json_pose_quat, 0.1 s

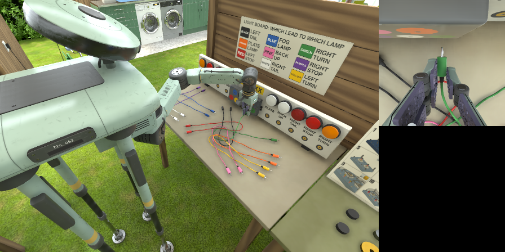R 799 -62 895, 21 0 -98, 0 -100 0, 13. Base. Camera 44 -544 1559, 43 60 -68, 81 -59 -1
{"arm": {"position": [0.799, -0.062, 0.895], "rotation": [0.002, -0.995, 0.000, -0.103], "gripper": 0.013}, "base": [0.000, 0.000, 0.000]}

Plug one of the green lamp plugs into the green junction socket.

{"arm": {"position": [0.801, -0.063, 0.896], "gripper": 0.000}}
